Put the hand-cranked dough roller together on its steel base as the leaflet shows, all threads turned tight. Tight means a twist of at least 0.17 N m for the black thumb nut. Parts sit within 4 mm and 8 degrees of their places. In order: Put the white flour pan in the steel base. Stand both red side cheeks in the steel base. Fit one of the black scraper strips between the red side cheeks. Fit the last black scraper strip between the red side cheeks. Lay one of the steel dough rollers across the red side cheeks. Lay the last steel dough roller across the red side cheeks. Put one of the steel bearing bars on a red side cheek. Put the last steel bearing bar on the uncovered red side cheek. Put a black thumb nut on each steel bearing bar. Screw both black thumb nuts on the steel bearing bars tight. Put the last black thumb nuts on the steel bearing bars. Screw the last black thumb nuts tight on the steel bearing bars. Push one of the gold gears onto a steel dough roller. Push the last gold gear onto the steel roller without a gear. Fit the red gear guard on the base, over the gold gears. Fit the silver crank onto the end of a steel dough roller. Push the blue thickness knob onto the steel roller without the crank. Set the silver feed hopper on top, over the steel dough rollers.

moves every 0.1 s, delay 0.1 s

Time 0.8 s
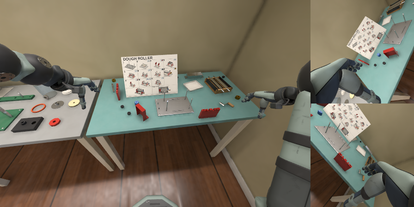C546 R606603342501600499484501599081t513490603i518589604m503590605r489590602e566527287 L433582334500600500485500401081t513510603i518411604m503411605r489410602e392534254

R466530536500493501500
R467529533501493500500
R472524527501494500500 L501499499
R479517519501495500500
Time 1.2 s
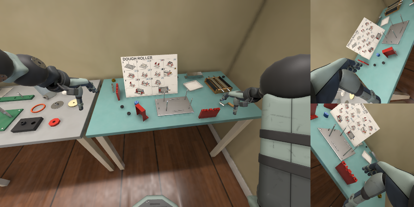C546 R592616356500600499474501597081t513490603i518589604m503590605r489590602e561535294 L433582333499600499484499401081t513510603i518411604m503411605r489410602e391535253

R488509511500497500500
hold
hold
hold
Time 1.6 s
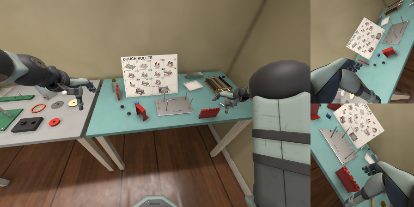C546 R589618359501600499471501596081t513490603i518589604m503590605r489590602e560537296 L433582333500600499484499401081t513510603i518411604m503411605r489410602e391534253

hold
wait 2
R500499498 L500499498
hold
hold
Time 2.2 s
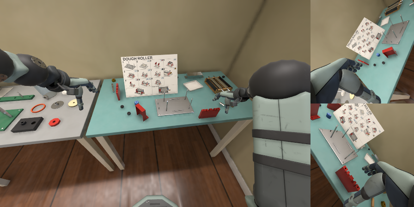C546 R589618359500600499471501596081t513490603i518589604m503590605r489590602e560537296 L433582333499600499484499401081t513510603i518411604m503411605r489410602e391534253

L500499498
R501499499
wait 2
Ri501500500r500491501
Rm501500500r500464495
Ri502500500m502500500r502446473
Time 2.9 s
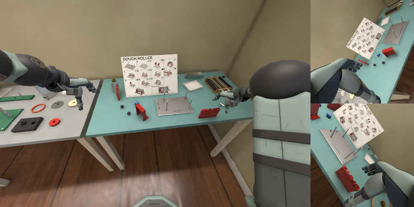C546 R590618359501600499471501596081t513490603i518589604m503590605r489585603e560537296 L433582333499600499484499401081t513510603i518411604m503411605r489410602e391534253

Rr502455456
Rr502478462
Rr501495479
Rr500499493
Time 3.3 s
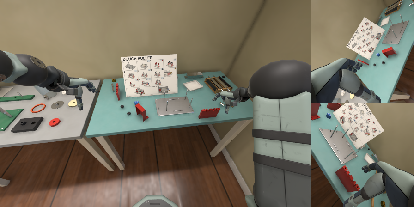C546 R590618359501600499471501596081t513490603i520589604m505590605r491534562e560537296 L433582333500600499484499401081t513510603i518411604m503411605r489410602e391534253

Rr500500495
B503500499
B509499497
B519498493
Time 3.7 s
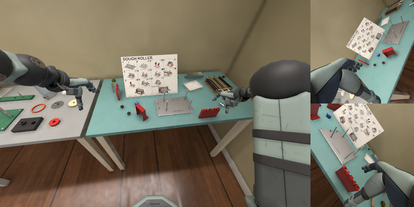C546 R590618360501600499471501596081t513489603i520589604m505590605r491533556e561537298 L433581333500600500484500401081t513510603i518411604m503411605r489410602e391535255

B529497490
B537497487
B543496485
B549496483
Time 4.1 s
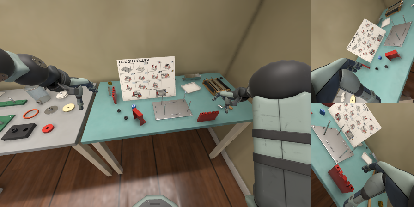C546 R590618360501600499471501596081t513489603i520589604m505590605r491533555e561537299 L433582333499600499484499401081t513510603i518411604m503411605r489410602e392534257

R500498497 B553495481
B553495481
B553495481
B550495483
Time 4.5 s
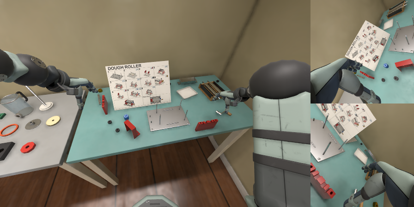C546 R590618359501600499471501596081t513489603i520589604m505590605r491533555e561537298 L433582333500600499484499401081t513510603i518411604m503411605r489410602e392534256

B547495484
B540496486
B532498488
R500498496501500500500 B523498491
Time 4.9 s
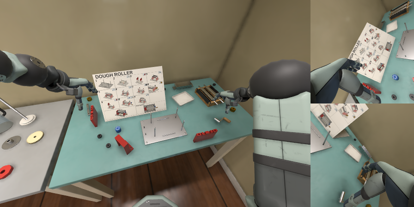C546 R589618358500600499471501596081t513489603i520589604m505590605r491534555e560536296 L433582332499600499484499401081t513510603i518411604m503411605r489410602e391534253

B514499495
hold
hold
hold
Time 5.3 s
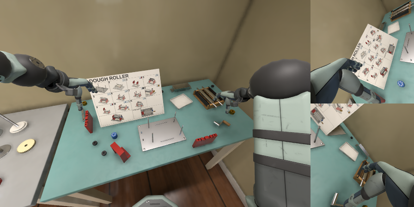C546 R590618358500600499471501596081t513489603i520589604m505590605r491534555e560536295 L433581332499600499484499401081t513510603i518411604m503411605r489410602e391534252

hold
hold
R494505508500499500500t500501500i500496501m500499500
R486510514500497500500t500504501i500493501m500496500
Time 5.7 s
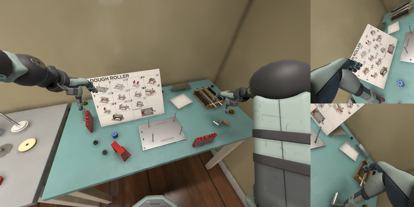C546 R590618359501600499471501596081t513489603i520589604m505590605r491533555e560537297 L433582333500600499484499401081t513510603i518411604m503411605r489410602e391534253

R476517524500494500500t500507501i500490501m500492500
R469522532500493500500t500510501i500490500m500490500
R464526538500492500500t500511501i500489500m500489500
R462528540500491500500t500511500i500489500m500489500
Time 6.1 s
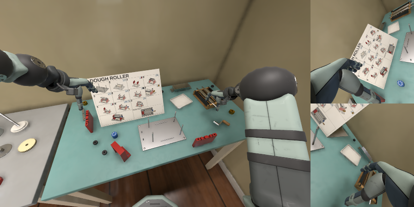C546 R579626371501600499463501593068t513498605i520577605m505581605r491533555e559547302 L433582333499600499484499401081t513510603i518411604m503411605r489410602e391534253

R461529540501491500500t500511500i500489500m500488500
R463527539501492500500t500511500i500489500m500488500
R469523533501493500500t500511500i500490500m500488500
R474520526501494500500t500511500i500495500m500493500
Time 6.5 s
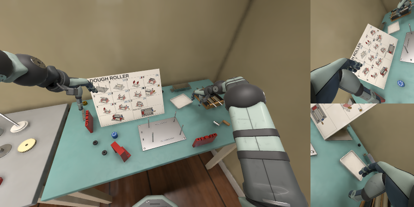C546 R563638387501600499452502588042t513511605i520564606m505567605r491533555e562565308 L433582332500600499484499401081t513510603i518411604m503411605r489410602e391535253

R481518520501496500500i500496500m500495500e518554503
R489519511t500503500m500496500e514547500
R498517504m500499500e508532499
R499511499t500508498i500495499m500495499r500500499e503518499
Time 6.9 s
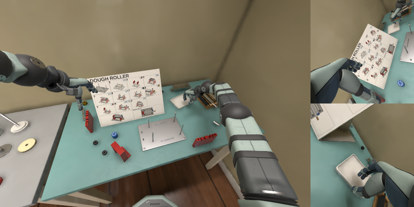C546 R556646395501600499448502585027t513519605i520559606m505560605r491533555e567583308 L433582332500600499484499401081t513510603i518411604m503411605r489410602e391535253

Rt500501500i501500500m500499500r500501500e501509499
Ri500501500e501502501
Rr500500501
hold
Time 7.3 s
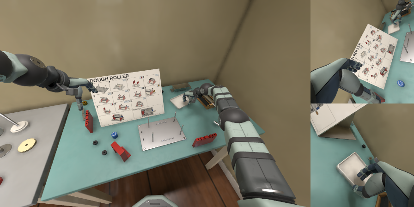C546 R556648395501600499448501585024t513521605i520558605m505558605r491534555e567584308 L433582332500600499484499401081t513510603i518411604m503411605r489410602e391534253

R500499497500499500500
hold
hold
R500499497
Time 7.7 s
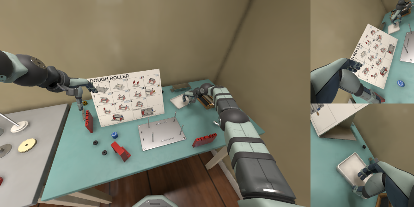C546 R556648395501600499447501585026t513520605i520558605m505558605r491534556e567585308 L433582332500600499484499401081t513510603i518411604m503411605r489410602e391535253

hold
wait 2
R501507496t500502500i500499500m500499500
R501515496t500506500i500496500m500496500
R501516496t500506500i500495500m500495500
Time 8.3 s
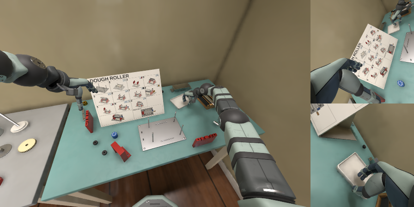C546 R556651395501600499447502585025t513521605i520558605m505558605r491534556e568588308 L433582332500600499484499401081t513510603i518411604m503411605r489410602e391535253

R501511497t500506500i500495500m500495500
R501506497t500505500i500495500m500495500
R500503497t500505500i500495500m500495500
Rt500505500i500495500m500495500
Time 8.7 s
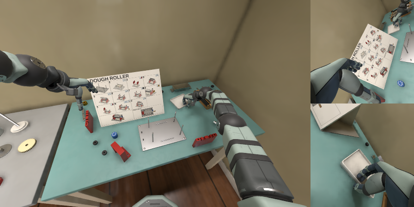C546 R556655395501600499447501585012t513528605i520552606m505552605r491534556e568592307 L433582332500600499484499401081t513510603i518411604m503411605r489410602e391535253

Rt500505500i500494500m500495500
Rt500505500i500494500m500495500
Rt500506500i500494500m500495500
Rt500507497i499496498m500497498r500500499
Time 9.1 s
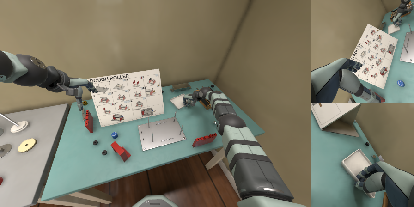C546 R556655395501600499447501585001t513532605i520546606m505546606r491534556e568592307 L433582332500600499484499401081t513510603i518411604m503411605r489410602e391535253

Rt502523489i497489495m499490494r500500498
R500494497t505535477i496483490m499484489r500500497
R500485497t506538474i495480489m499482488e498480503
R499476495m499481488r500500498e495460505
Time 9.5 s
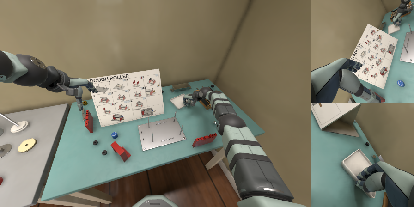C546 R556654395501600499447501585000t512536604i519545605m504545605r491534554e567588308 L433582332500600499484499401081t513510603i518411604m503411605r489410602e391535253

R497470491500501500500i496479489r500500498e489450504
R495469484t506535476r500500498
R495472476500502500500i494478488m498480486r500500498
R495477470500503500500
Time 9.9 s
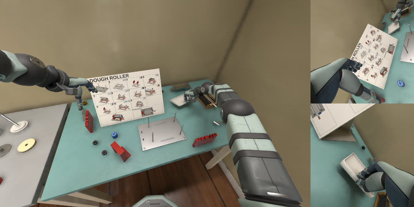C546 R555642391501600499448501585000t513538603i520546606m505546606r491534551e561564308 L433581332499600499484499401081t513510603i518411604m503411605r489410602e391534253

R494476465499504500500t506533477m498479485r500500498
R492471457499505500500
R491467452499505500500
R490466450500505500500r500501498
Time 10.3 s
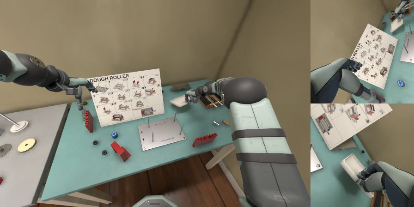C546 R552631376501600499454501589000t513537603i520546606m505546606r491534549e549542299 L433581332499600499484499401081t513510603i518411604m503411605r489410602e391534253

R492471456499505500500
R494479467499504500500
R497487479
Rt506533478i494477487r500501499
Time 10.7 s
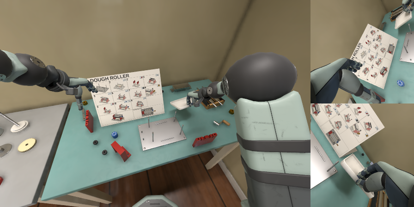C546 R549620361501600500459501591000t513538603i520546606m505546606r491535548e542530290 L433581333500600499484499401081t513510603i518411604m503411605r489410602e392534254

hold
R501500499
hold
hold
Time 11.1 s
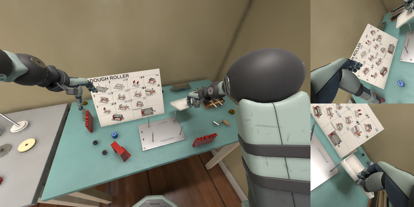C546 R549620360501600499459501591000t513537603i520546606m505546606r491536547e541529289 L433581333499600499484499401081t513510603i518411604m503411605r489410602e391534253

hold
hold
hold
B498503500
B491511500
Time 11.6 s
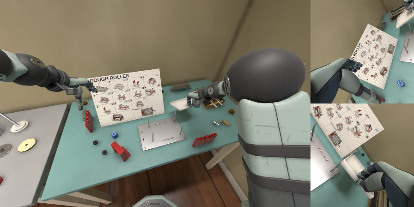C546 R549620360501600499459501591000t513537603i520546606m505546606r491536547e541529289 L433581333500600499484499401081t513510603i518411604m503411605r489410602e391534253

B480523500
B471533501
B466540501
Rt506532479m498478485 B464542501
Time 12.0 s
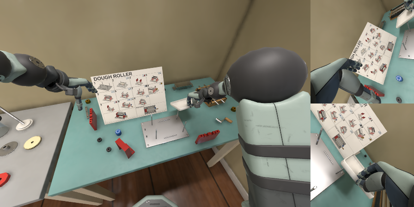C546 R548620359501600499459501591000t513537603i520546606m505546606r491536547e537528285 L432581332499600499484499401081t513510603i518411604m503411605r489410602e387534249

B468538501
B476529501
B486517500
hold
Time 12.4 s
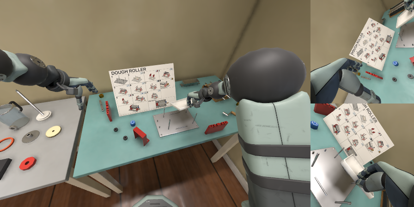C546 R550619361502600499459501591000t513537603i520546606m505546606r491536547e544530291 L434581334500600500484500401081t513510603i518411604m503411605r489410602e393534255

hold
hold
hold
hold
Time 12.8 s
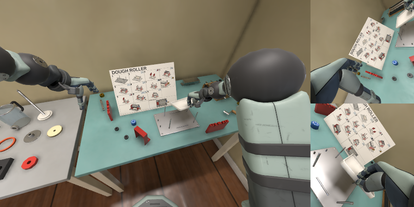C546 R549620360501600499459501591000t513537603i520546606m505546606r491536547e540529288 L433581333499600499484499401081t513510603i518411604m503411605r489410602e390534252

hold
hold
hold
Rt505532480m498478484
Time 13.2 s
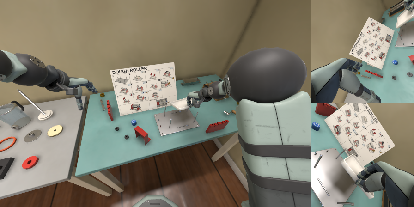C546 R549620360501600499459501591000t513537603i520546606m505546606r491536547e542529289 L433581333500600500484500401081t513510603i518411604m503411605r489410602e392534253

hold
R500499498501500501500
R498498494506500502500
R496499490512500505500
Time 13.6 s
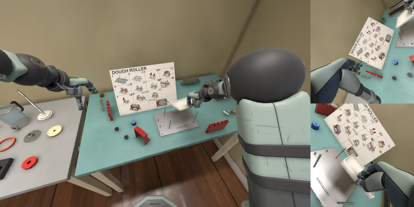C546 R549620360500600500459500591000t513537603i520546606m505546605r491536547e541529289 L433581333500600499484499401081t513510603i518411604m503411605r489410602e391534253

R492500484520500510500
R489505480526500514500
R489519479527500514500
R491536481524500512500
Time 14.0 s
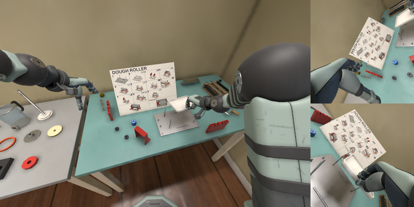C546 R545621355486595529461467586000t513537603i520546606m505546605r491536547e551530291 L433581333500600499484499401081t513510603i518411604m503411605r489410602e392534253

R496549489516501508500
R501555495508502503500
R501550498
R500540497
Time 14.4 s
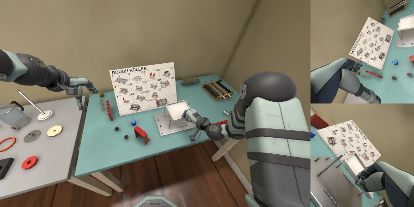C546 R542641351478586547466448579000t513536604i520545606m505545605r491536547e565554304 L433581333499600499484499401081t513510603i518411604m503411605r489410602e391534253

R499528497e516531506
R500520498
R501511499
hold
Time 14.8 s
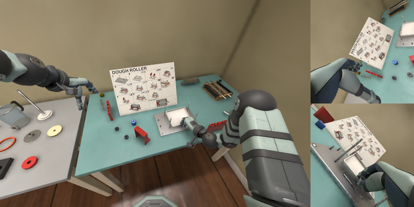C546 R542653351478585547466448578000t513536604i520546606m505545605r491536547e570564307 L433581333500600500484499401081t513510603i518411604m503411605r489410602e391534253

hold
hold
hold
R500501499498501499500
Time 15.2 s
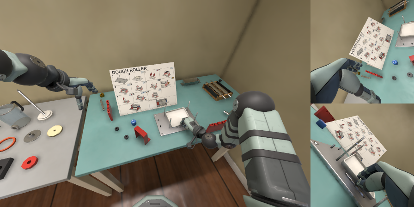C546 R542653351478585547466448578000t513537604i520546606m505545605r491536547e570564307 L433581333500600499484499401081t513510603i518411604m503411605r489410602e391534253

R499501499497503497500t505532480i494476486
R498501498496505496500
R499501498496505496500
R499502498495505496500
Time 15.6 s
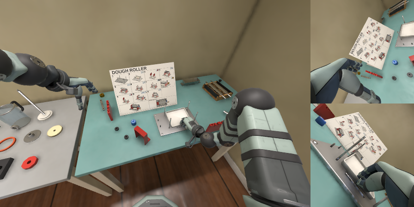C546 R542653351484588545468452582000t513537604i520546606m505545605r491536547e566558306 L433581333500600499484499401081t513510603i518411604m503411605r489410602e391534253

R500502497496504496500
hold
R501502497499501499500
hold
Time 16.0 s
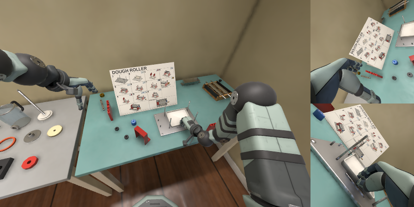C546 R542653351489590542470457585000t513537603i520546606m505545605r491536547e564555305 L433581333500600499484499401081t513510603i518411604m503411605r489410602e392534253

R501502497499500500500
hold
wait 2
R500503497500500500500
R501504497500500501500
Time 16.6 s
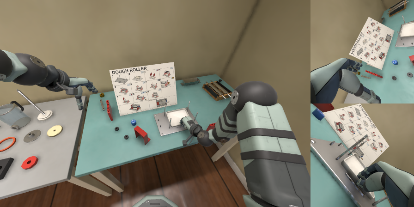C546 R542653351489590542471457585000t513537603i520546606m505545605r491536547e563555305 L433581333500600499484499401081t513510603i518411604m503411605r489410602e391534253

R501506496
R501507496t505531481m498478484
R501508497
R501510497t505529482i494475485m498477483
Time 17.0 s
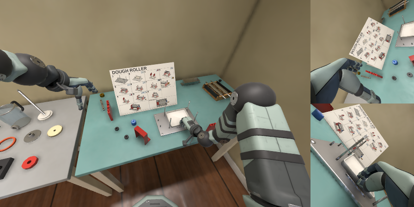C546 R542653351488590543472456585000t513538603i520546606m505546606r491536547e564556306 L433581333500600500484499401081t513510603i518411604m503411605r489410602e391534254

R501511497
R502511497t506533476i495478488m498479487
hold
hold
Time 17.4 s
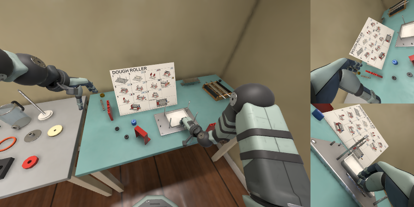C546 R542654352488590543472456585000t513540602i520547606m505548606r491536547e564557307 L433581333500600500484500401081t513510603i518411604m503411605r489410602e392534254

hold
hold
R501502498499500500500
R500496499500500500500
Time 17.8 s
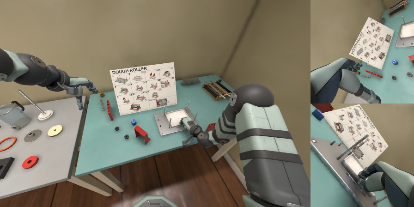C546 R542654352488589543472455585000t513540602i520548606m506548606r491536547e564557307 L433581333500600499484499401081t513510603i518411604m503411605r489410602e392534254

R500493499
R500491499
hold
hold
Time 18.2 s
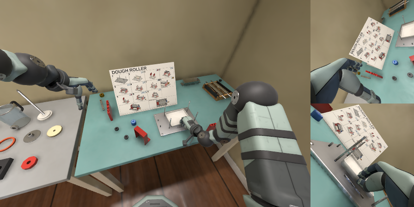C546 R541651351488589543472455585000t513539602i520547606m506548606r491536547e564554305 L433581333500600499484499401081t513510603i518411604m503411605r489410602e391534253

hold
R501499499
hold
hold
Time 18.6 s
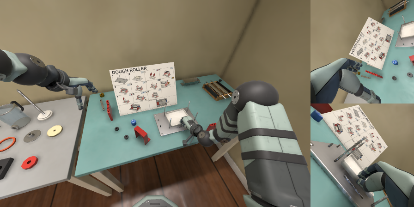C546 R542651351488590543472456585000t513539602i520547606m506548606r491536547e564554305 L433581333500600499484499401081t513510603i518411604m503411605r489410602e391534253

hold
R501498497501502500500
R502498496501504500500
R502498496502504499500
R502498496502504499500
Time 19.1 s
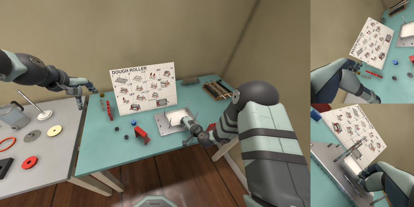C546 R542651350490589544475455586000t513539602i520547606m506548606r491536547e563553305 L433581333500600499484499401081t513510603i518411604m503411605r489410602e391534253

hold
hold
R501499499
hold
hold
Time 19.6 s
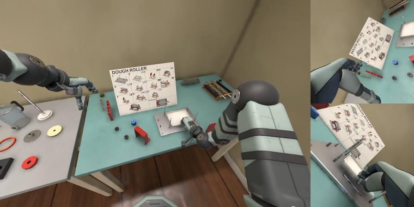C546 R542651350492589545477454586000t513539602i520547606m506548606r491536547e563553305 L433581333500600499484499401081t513510603i518411604m503411605r489410602e391534253

R501501499501501500500
R501503499
R501504499
R501503499
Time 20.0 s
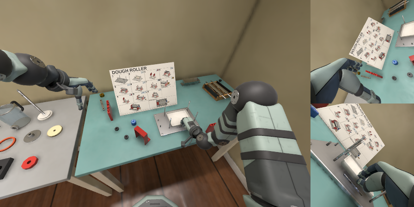C546 R542652350492588546477453586000t513539602i520547606m506548606r491536547e563555305 L433581333500600499484499401081t513510603i518411604m503411605r489410602e391534253

R501504499
R500504499
hold
hold
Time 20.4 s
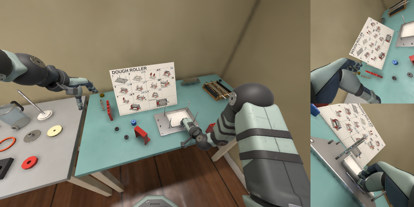C546 R542653350492588546477453586000t513540602i520547606m506548606r491536547e563556306 L433581333500600499484499401081t513510603i518411604m503411605r489410602e391534253

R501500498
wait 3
Lr500501500
Li501500500m501500500r500517501
Li502500500r501544490
Lm502500500r502554465
